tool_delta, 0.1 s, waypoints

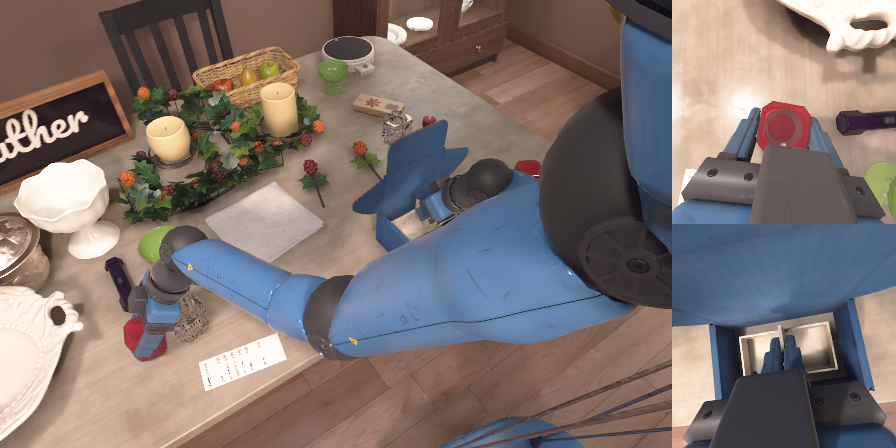R 168 707 666, -31 82 48, 84 0 54, 7. L -372 741 407, -53 82 -21, -36 1 93, 60. Base. Camera 787, -2 74 67, 100 3 0

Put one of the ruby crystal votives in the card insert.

R482500526500500500493 L499500500500500498490 B501500500
